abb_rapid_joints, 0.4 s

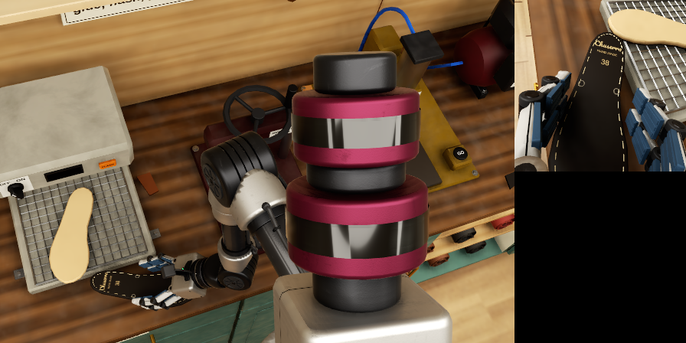R joints -10 75 121 -45 -58 -15, 404 223 71, 31 67 -68, 90 -43 0, 75. Torso joints 305. Camera -44 294 1430, 41 -26 -87, -35 -93 11
MoveAbsJ [-10.0,75.2,120.7,-45.3,-57.7,-15.2], vmax, fine, tool0;
g_MoveTo 74.8;
Set_torso [305.3];

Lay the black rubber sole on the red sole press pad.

MoveAbsJ [-1.2,76.7,124.1,-37.0,-63.2,-17.2], vmax, fine, tool0;
g_MoveTo 59.1;
